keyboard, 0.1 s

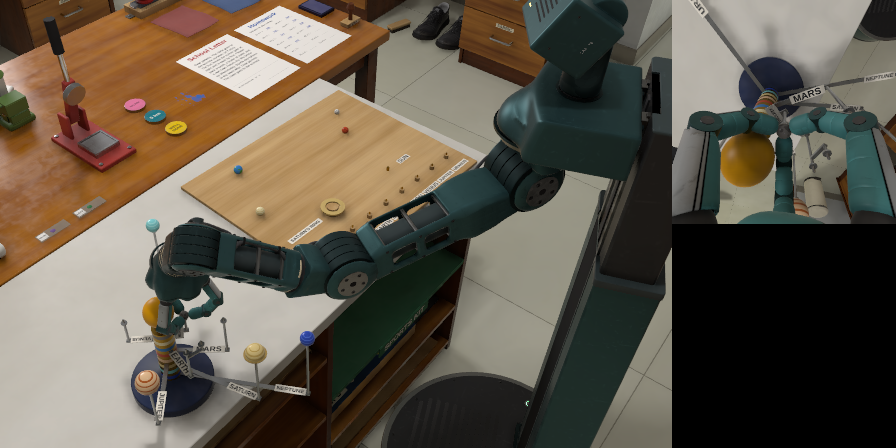R -239 992 812, -3 100 3, 63 4 -77, 14, tips 0 -16 136, 13 8 136, -13 8 136. Base. Camera 1167, 1 69 73, 100 -2 0

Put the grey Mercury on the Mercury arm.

> z4 thumb 0 -2 -1
